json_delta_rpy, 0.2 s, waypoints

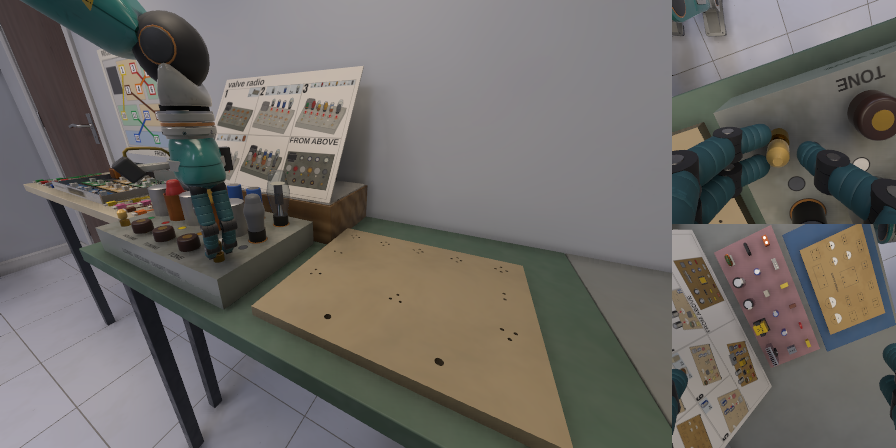R 297 -365 333, 0 1 -100, 0 100 1, 126, tips 0 -75 146, 12 74 147, -12 74 147. L 250 434 68, 1 1 -100, 3 100 1, 17, tips 0 17 146, 12 -17 147, -12 -17 147. Base. Head 49 23. Camera 169 70 235, 61 69 -39, 75 -66 0

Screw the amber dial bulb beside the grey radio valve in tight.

{"right": {"position": {"x": -0.9, "y": 0.2, "z": 0.6}}, "left": {"position": {"x": -0.1, "y": -0.1, "z": 0.3}, "rotation": {"roll": -0.1, "pitch": -0.1, "yaw": 0.3}, "grip": 0.07, "thumb": {"thumb_x": 0.0, "thumb_y": -5.5, "thumb_z": 0.0}, "index": {"index_x": 0.0, "index_y": 5.5, "index_z": 0.0}, "middle": {"middle_x": 0.0, "middle_y": 4.5, "middle_z": 0.0}}, "base": {"forward": 0.1, "left": 0.2, "turn_left": 0.0}, "head": {"pan": -0.2, "tilt": 0.0}}
